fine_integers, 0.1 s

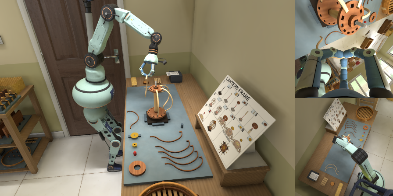R 374 -295 309, -29 -44 -85, -60 -61 52, 4, tips 0 -9 131, 7 2 131, -12 7 133. Base. Camera 314 -1455 851, 4 85 -52, 100 -7 -5
37373,-29519,30922,24104,-9456,-1506,397,0,-872,13132,661,202,13129,-1244,711,13273,0,0,0

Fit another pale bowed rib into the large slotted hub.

40106,-25340,29239,22875,-7981,252,0,0,-398,12828,61,293,12924,-211,47,12563,2,-4,1
